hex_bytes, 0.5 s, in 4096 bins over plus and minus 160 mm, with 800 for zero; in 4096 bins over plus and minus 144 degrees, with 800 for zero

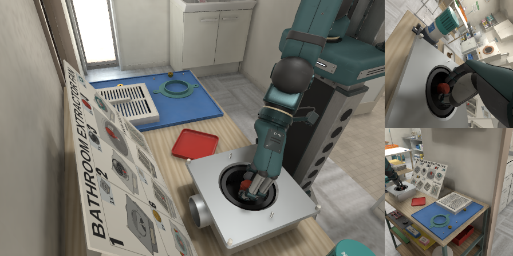R 140 416 322, -28 96 3, -19 -2 -98, 33, tips 15 23 124, 21 71 125, 4 70 125. Base. Camera 496, 3 64 77, 100 -5 0

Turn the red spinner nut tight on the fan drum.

81D7EF7E3771650690A77800800800800800800800800800800800800
